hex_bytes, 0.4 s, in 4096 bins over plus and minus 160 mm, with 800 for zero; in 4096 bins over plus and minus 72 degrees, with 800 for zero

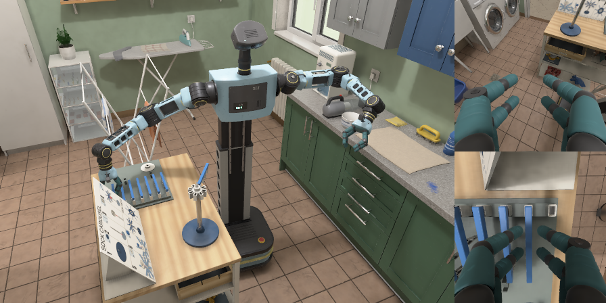R -564 1064 1193, 5 99 -14, -93 0 -37, 19, tips 19 -17 131, 19 17 131, -19 17 131, -19 -18 131. L 549 825 1226, -54 64 -54, -71 0 70, 34, tips 18 25 131, 19 -25 131, -19 -25 131, -19 25 131. Base. Camera 1155, 0 57 82, 100 1 0

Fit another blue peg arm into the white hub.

7E77E88FE80281E80FD4E800800800800800800800800800800800800800800800800800800B10800800800800800800800800800800800800800800800
